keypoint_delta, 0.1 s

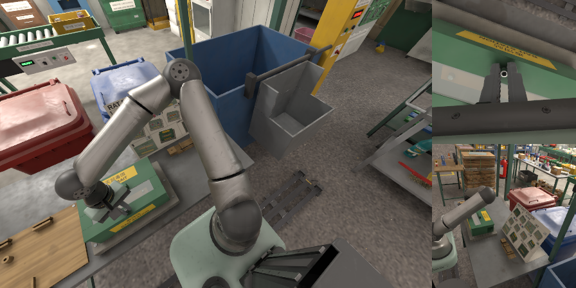R -318 595 153, 8 100 -1, -51 3 -86, 9. Base. Camera 722, 0 80 59, 100 0 0

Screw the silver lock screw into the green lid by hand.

R501500504502500480491500503
